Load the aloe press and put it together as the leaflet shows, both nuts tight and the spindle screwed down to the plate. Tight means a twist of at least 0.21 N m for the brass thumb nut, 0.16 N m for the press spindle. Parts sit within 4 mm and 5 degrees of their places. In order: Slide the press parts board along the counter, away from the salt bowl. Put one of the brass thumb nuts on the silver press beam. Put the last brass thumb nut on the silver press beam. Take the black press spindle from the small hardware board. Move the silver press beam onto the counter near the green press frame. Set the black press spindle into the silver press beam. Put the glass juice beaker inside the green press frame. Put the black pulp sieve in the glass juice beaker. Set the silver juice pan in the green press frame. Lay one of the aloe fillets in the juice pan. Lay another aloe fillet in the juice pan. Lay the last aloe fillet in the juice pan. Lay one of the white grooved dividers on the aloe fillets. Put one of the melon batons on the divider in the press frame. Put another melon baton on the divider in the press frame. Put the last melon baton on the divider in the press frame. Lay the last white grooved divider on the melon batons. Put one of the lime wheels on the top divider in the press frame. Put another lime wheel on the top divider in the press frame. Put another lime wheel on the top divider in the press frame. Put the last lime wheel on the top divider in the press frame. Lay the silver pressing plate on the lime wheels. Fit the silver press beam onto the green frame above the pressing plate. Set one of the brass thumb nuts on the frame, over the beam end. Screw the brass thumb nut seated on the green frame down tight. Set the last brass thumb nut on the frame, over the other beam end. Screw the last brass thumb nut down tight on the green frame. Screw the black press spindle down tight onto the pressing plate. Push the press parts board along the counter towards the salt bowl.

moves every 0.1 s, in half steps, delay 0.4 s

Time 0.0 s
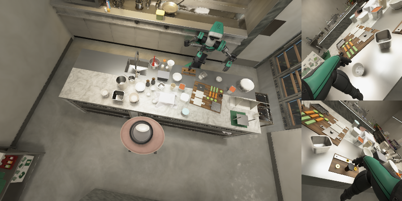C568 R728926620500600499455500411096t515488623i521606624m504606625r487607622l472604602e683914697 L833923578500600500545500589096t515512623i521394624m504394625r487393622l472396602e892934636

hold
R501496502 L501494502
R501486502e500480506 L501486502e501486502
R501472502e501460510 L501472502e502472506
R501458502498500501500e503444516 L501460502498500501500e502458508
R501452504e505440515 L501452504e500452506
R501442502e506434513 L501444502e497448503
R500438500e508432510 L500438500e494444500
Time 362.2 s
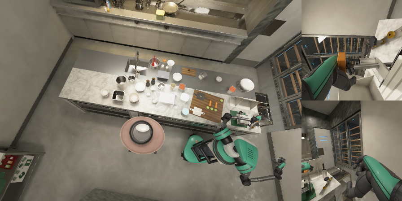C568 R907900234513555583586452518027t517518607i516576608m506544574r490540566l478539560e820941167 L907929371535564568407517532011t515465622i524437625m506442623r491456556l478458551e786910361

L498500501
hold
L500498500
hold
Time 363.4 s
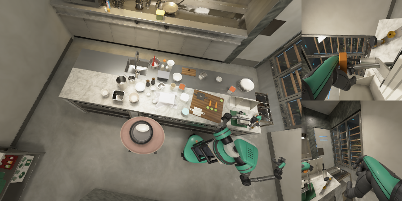C568 R907900234513555583586452518027t517518607i516576608m506544574r490540566l478539560e820941167 L907929371534564569406517531011t515465622i524437625m506442623r490456556l478458551e786909361

Lm500499500r500500502
Lr500500502l501501503
Lr500500502
Lt501506500i500494500m500494500
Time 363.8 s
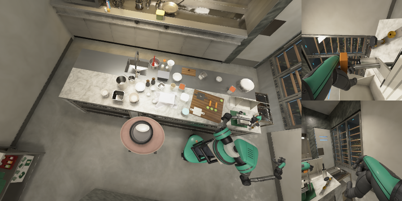C568 R907900234513555583586452518027t517518607i516576608m506544574r490540566l478539560e820941167 L907928371534564569407517531019t515470624i524436625m506436625r490459562l478460556e786909361

L500496500t501509500i500491500m500491500r500501501
L497494499t500508500r500501501
L498492497
L497494495498500501500
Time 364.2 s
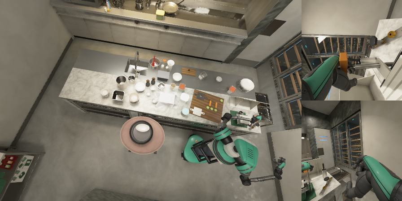C568 R907900234513555583586452518027t517518607i516576608m506544574r490540566l478539560e820941167 L907928371534564569407517531021t515471624i524435625m506435625r490459565l479461559e786909361

L498494492497502502500
L497494490489504504500
L497496490481504507500
L494496490475506510500
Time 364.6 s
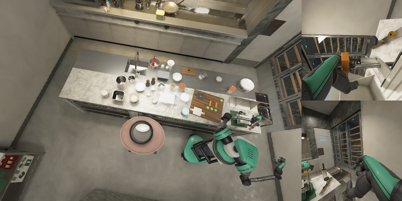C568 R907900234513555583586452518027t517518607i516576608m506544574r490540566l478539560e820941167 L907927371534564569406517531038t515480624i524427625m506427625r490460566l479461559e786909361

L495496487474506511500
L494494490471506510500
L496494489471508510500
L494490490471508510500
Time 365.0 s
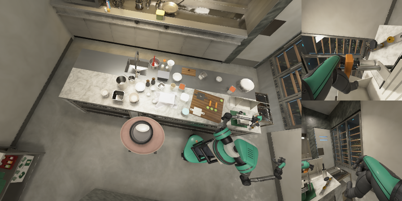C568 R907900234513555583586452518027t517518607i516576608m506544574r490540566l478539560e820941167 L906927369534571562407516532038t515480624i524427625m506426625r490460566l479461559e786908362

L494490490469508511500
L495490491469506511500
L496490493471506510500
L496490493473508509500
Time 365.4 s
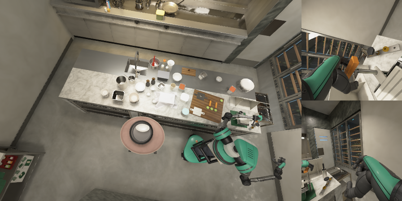C568 R907900234513555583586452518027t517518607i516576608m506544574r490540566l478539560e820941167 L905926366531584545407516534039t515480624i524427625m506426625r490460566l479461559e787906362

L497488495474508508500
L496490498479506508500
L496492498483504507500
L499496498489502504500
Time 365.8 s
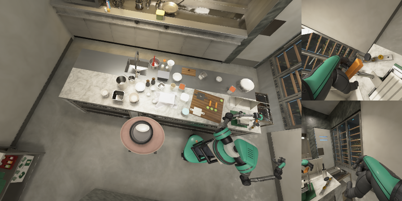C568 R907900234513555583586452518027t517518607i516576608m506544574r490540566l478539560e820941167 L904924363527593525408517535039t515480624i524427625m506426625r490460566l479461559e789904361

L499498498
hold
hold
hold
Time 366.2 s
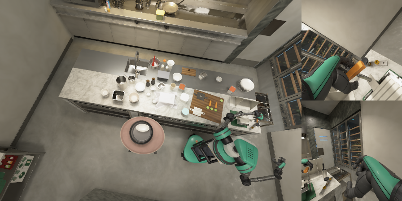C568 R907900234513555583586452518027t517518607i516576608m506544574r490540566l478539560e820941167 L903923362523597511409518537039t515480624i524427625m506426625r490460566l479461559e791902359

hold
L498494501497500502500t500499500i500501500
L498490501490502503500t501494500i500503500m500502500r500500499l500500499
L497488499488502503500t500498500i500502500r500500501l500500501
L497490499489502504500t500498500i500502500r500500501l501500500
L497490499489502504500t500494499i499504499m500504499r500500499l500500499
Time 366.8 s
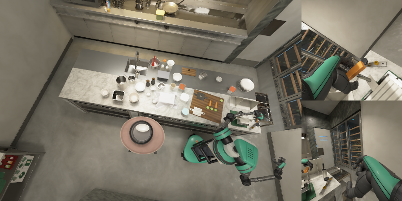C568 R907900234513555583586452518027t517518607i516576608m506544574r490540566l478539560e820941167 L903923362523597510409518536039t515480624i524427625m506426625r490460566l479461559e791902359

L497488499489502504500t500501500i500501500m500501500r499500500l500500499
L497490499489502504500i500499500r500500501l500500501
L497490499490502503500r500500501l500500501
L500492500492502502500
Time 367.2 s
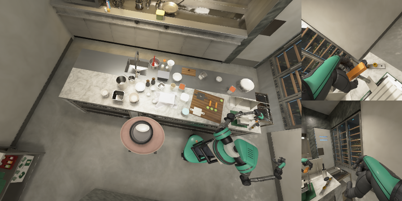C568 R907900234513555583586452518027t517518607i516576608m506544574r490540566l478539560e820941167 L903921361521598503409518536033t515477624i524429625m506428625r490460566l479461560e793900358

L498496501
hold
hold
L500500500
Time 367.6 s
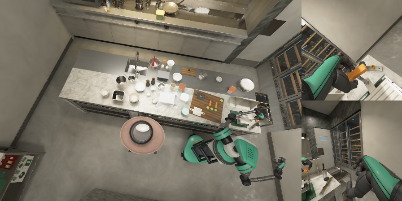C568 R907900234513555583586452518027t517518607i516576608m506544574r490540566l478539560e820941167 L902919361518598495409518536032t515477624i524430625m506430625r490460566l479461560e794898356

hold
hold
hold
hold
L502500499
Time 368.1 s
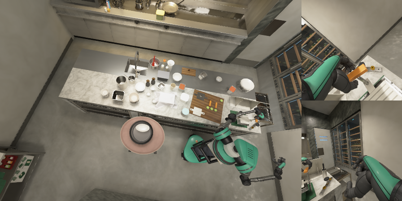C568 R907900234513555583586452518027t517518607i516576608m506544574r490540566l478539560e820941167 L902919361517598493409519536033t515477624i524429625m506429625r490460566l478461560e795898356

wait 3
Lt500495500i500504500m500504500
hold
Li500504500m500504500
Lt500496500i500504500m500504500
Li500504500m500504500
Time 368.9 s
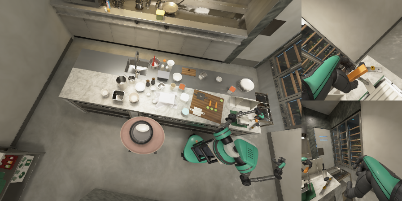C568 R907900234513555583586452518027t517518607i516576608m506544574r490540566l478539560e820941167 L903919361517598493409519536033t515477624i524429625m506429625r490460566l478461560e795897356

Lt500499500i500505500m500504500
Lt500497499i500501499m500501499
Lt501492498i499502499m500502499r500500498l501499498
Lt501486496i499504498m500504498r500500497
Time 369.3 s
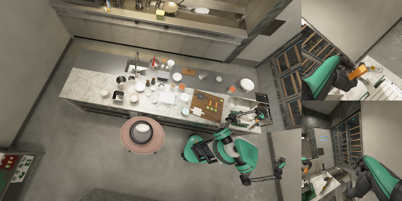C568 R907900234513555583586452518027t517518607i516576608m506544574r490540566l478539560e820941167 L903919361517598493409519536023t515472624i524434625m506434625r490460566l478461560e795897356

Lr500500497l501500497
Li499506499m499506498r500500497l501500497
L500498500t501489497r500500497
Lr500500497l500500498
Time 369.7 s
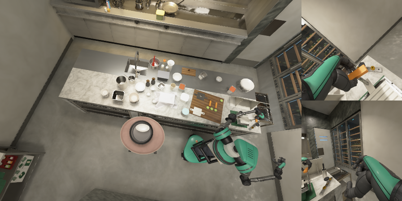C568 R907900234513555583586452518027t517518607i516576608m506544574r490540566l478539560e820941167 L903919361517598493409519536021t515472624i524436625m506436625r490460566l479461559e795897356

Lr500500497l500500498
hold
L500496500i500506498r500499497l500499498
L498480501
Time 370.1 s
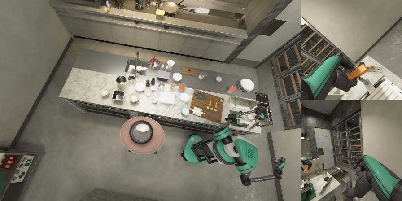C568 R907900234513555583586452518027t517518607i516576608m506544574r490540566l478539560e820941167 L903919361517598493409519536020t515470624i523436625m506436625r490460562l479460556e795897356

L494464501500496500500
L469458506502486499500t500489497r500499499l500499498e462502538
L441470511502474499500e430522563
L427500514500470500500e413538566
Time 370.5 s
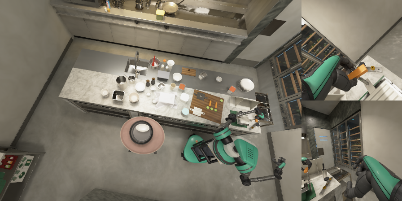C568 R907900234513555583586452518027t517518607i516576608m506544574r490540566l478539560e820941167 L903919361517598493409519536020t515471624i523436625m506436625r490460559l479460553e795897356

L433530511498472501500r499499499
L457564506498484501500
L484580500
L501590497
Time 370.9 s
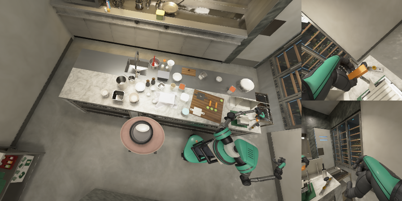C568 R907900234513555583586452518027t517518607i516576608m506544574r490540566l478539560e820941167 L897912362518598496406519528020t515471624i524436625m506436625r490459557l478459551e789898362

L502582499
L499564498
L497544499
L498522501
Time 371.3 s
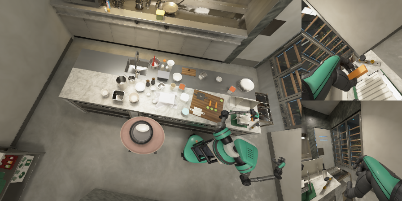C568 R906900234513555583586452518027t517518607i516576608m506544574r490540566l478539560e820942167 L888922364519598497403519516020t515471624i524436625m506436625r490458556l478459551e777906369

hold
L500500500
hold
hold
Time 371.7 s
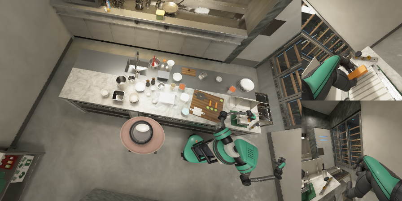C568 R907900234513555583586452518027t517518607i516576608m506544574r490540566l478539560e820941167 L888936363519598497403519516020t515471624i524436625m506436625r490458556l478459551e775912368

hold
L501510497499498503500
L501524497500498504500
L501530497500500504500
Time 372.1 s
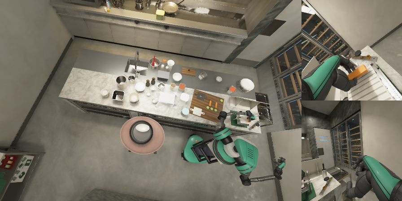C568 R907900234513555583586452518027t517518607i516576608m506544574r490540566l478539560e820941167 L888937363518598497403519516020t515471624i524436625m506436625r490458556l478459551e774913368

L500526500t501492498i499504499m500504499r500499500
L500516500t500497500i500501500m500501500
Lt500501500i500499500m500499500r500501500
Lt500501500i500499500r500501500
hold
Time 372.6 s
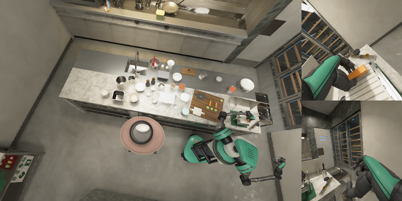C568 R907900234513555583586452518027t517518607i516576608m506544574r490540566l478539560e820941167 L888941363516599497403517515020t515471624i524436625m506436625r490458556l478459551e775914367

hold
hold
L500480500
L500458500
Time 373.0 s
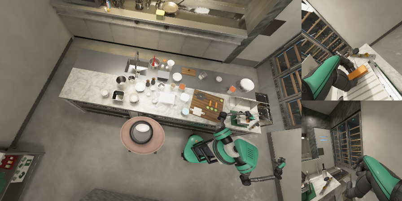C568 R907900234513555583586452518027t517518607i516576608m506544574r490540566l478539560e820941167 L888943363516599497403516515023t515473624i524435625m506435625r490458556l478459551e775915367

L500428500e508466509
L498412501i500499500m500499500r500501502l500501501
L498396504r500501506l501502505
L491394508t500503500i500497500m500496500r500501505l500501504
L466410524i500497500l500500504
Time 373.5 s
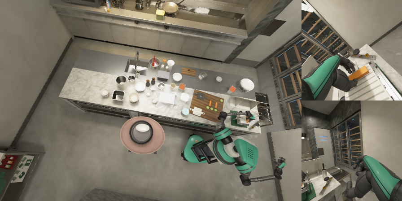C568 R907900234513555583586452518027t517518607i516576608m506544574r490540566l478539560e820942167 L888941363516599497403516515023t515473624i524435625m506435625r490458556l478459551e775913367

L437436543500502500500r500500502l500501504
L416468558500504500500r500500502l501501504
L407490563500506500500r500500502
L403502565498506501500r500500502
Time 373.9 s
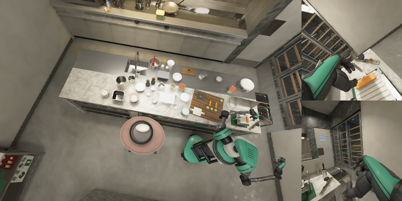C568 R907900234513555583586452518027t517518607i516576608m506544574r490540566l478539560e820942167 L888920364516599497403517516025t515473624i524433625m506433625r490460561l478460555e778905369

L405506564498506501500r500500502e411500526
L405508564498506501500r500500502
L405510564500506500500
L404512565500506500500
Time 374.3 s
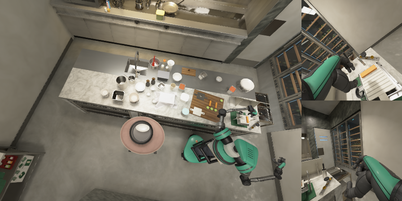C568 R907900234513555583586452518027t517518607i516576608m506544574r490540566l478539560e820942167 L873912374517599498403517518030t515475624i524431625m506431625r490460564l479461559e766903375

L404516565
L405522564498504501500
L407528563498506501500
L409532562498506501500
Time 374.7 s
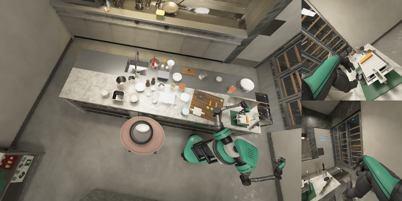C568 R907900234513555583586452518027t517518607i516576608m506544574r490540566l478539560e820942167 L854913386517598497404518521030t515475624i524431625m506431625r490460566l479461559e748903379

L408536560
L409542559500504500500
L411546558500506500500
L416552555
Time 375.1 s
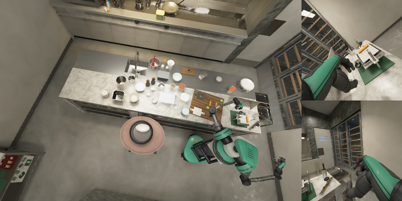C568 R907900234513555583586452518027t517518607i516576608m506544574r490540566l478539560e820942167 L835917399518598496405518524030t515475624i524431625m506431625r490460566l479461559e732902379

L418560554498504501500
L423568551498504501500
L427574546
L435572540500504500500
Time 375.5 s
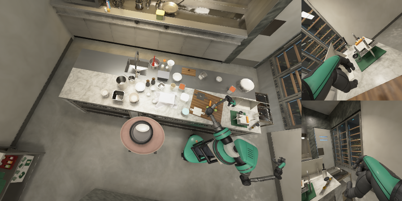C568 R907900234513555583586452518027t517518607i516576608m506544574r490540566l478539560e820942167 L817925411518598495406519528030t515475624i524431625m506431625r490460566l479461559e718896377

L444564535
L458550527
L472534519501502502500
L486518508
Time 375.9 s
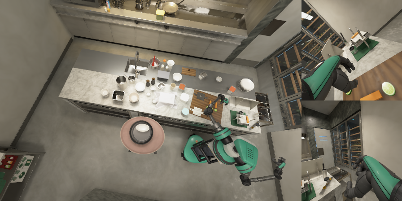C568 R907900234513555583586452518027t517518607i516576608m506544574r490540566l478539560e820942167 L802938421518598494406519530030t515475624i524431625m506431625r490460566l479461559e713892376

hold
L499500498
hold
hold
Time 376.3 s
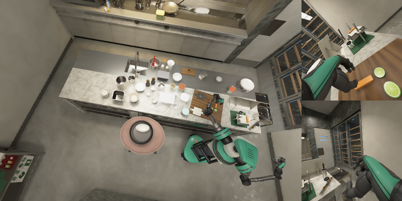C568 R907900234513555583586452518027t517518607i516576608m506544574r490540566l478539560e820942167 L793948427518598494407519531030t515475624i524431625m506431625r490460566l479461559e713893376

B499502500
B494508500
B488518499
B482526499
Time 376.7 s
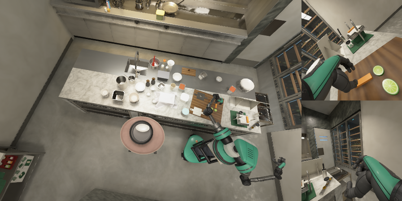C568 R907900234513555583586452518027t517518607i516576608m506544574r490540566l478539560e820942167 L792949427518598495407519532030t515475624i524431625m506431625r490460566l479461559e713893376

B479531498
B478532499
B480529499
B484523499
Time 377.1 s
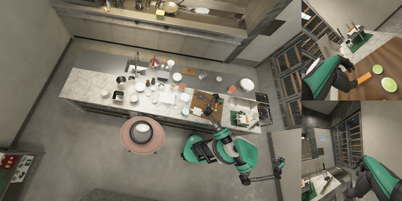C568 R905901235513555583586453518027t517518607i516576608m506544574r490540566l478539560e817942169 L790949428517598495407518532030t515475624i524431625m506431625r490460566l479461559e710893377

B490514499
hold
hold
hold
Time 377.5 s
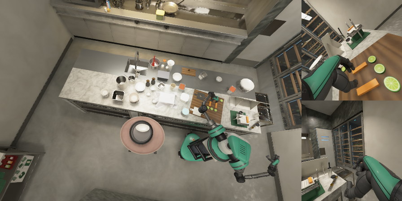C568 R889900243514555583586452518027t517518607i516576608m506544574r490540566l478539560e803942176 L775949436518598494407519532030t515475624i524431625m506431625r490460566l479461559e697893384

hold
hold
hold
hold
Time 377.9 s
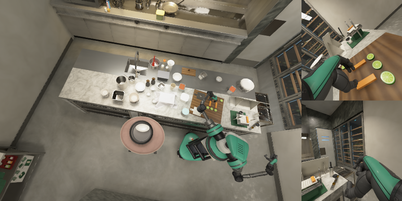C568 R886900244514555583586452517027t517518607i516576608m506544574r490540566l478539560e799942177 L772949437518598494407519532030t515475624i524431625m506431625r490460566l479461559e693893386

hold
hold
hold
L502516499
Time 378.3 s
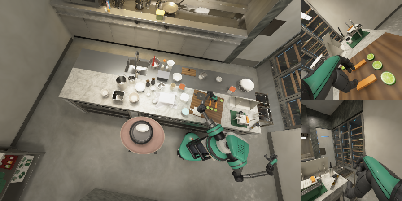C568 R886900244514555583586452518027t517518607i516576608m506544574r490540566l478539560e799942177 L772949437518598494407519532030t515475624i524431625m506431625r490460566l479461559e693893386

L502536499
L503556498
L502562499
L502556499
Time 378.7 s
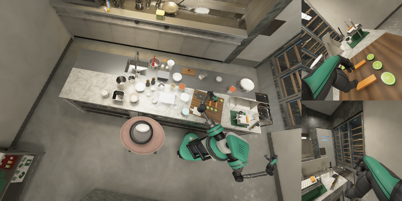C568 R886900244513555583586452517027t517518607i516576608m506544574r490540566l478539560e799942177 L773949437518598494407519532030t515475624i524431625m506431625r490460566l479461559e693893386

L500540500500500500500
L500522500
hold
hold
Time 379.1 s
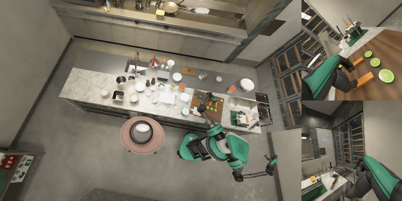C568 R886900244514555583586452518027t517518607i516576608m506544574r490540566l478539560e799942177 L773958437518598494407519532030t515475624i524431625m506431625r490460566l479461559e695898386

hold
hold
L500510500
L498522501498502501500
